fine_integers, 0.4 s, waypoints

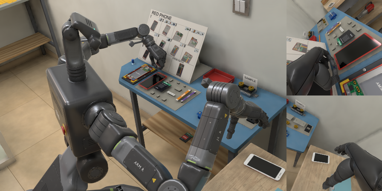R 430 -425 247, 0 0 -100, 100 0 0, 96, tips 15 -12 123, 21 106 124, 4 106 125, -13 107 122, -28 104 102. L 528 356 32, 2 -4 -100, -25 97 -4, 3, tips 18 -34 106, 19 -58 108, 7 -44 64, -10 -43 57, -22 -41 52. Base. Camera -128 -988 993, 30 74 -60, 88 -45 -12
42999,-42488,24729,-22193,-22196,5,9600,1494,-1203,12306,2111,10564,12424,395,10632,12533,-1255,10667,12163,-2815,10435,10223,52793,35615,3208,-3989,31047,-684,274,1803,-3357,10615,1877,-5823,10831,654,-4438,6403,-1000,-4254,5719,-2151,-4080,5222,0,0,0

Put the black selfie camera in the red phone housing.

42980,-42446,24749,-22196,-22198,23,9600,1492,-1200,12307,2112,10562,12425,393,10631,12533,-1256,10666,12164,-2816,10434,10224,51264,41739,1665,-3988,30998,-1108,40,1838,-3686,10422,1937,-5409,10639,655,-4446,6404,-1010,-4279,5702,-2111,-4081,5219,-8,5,0
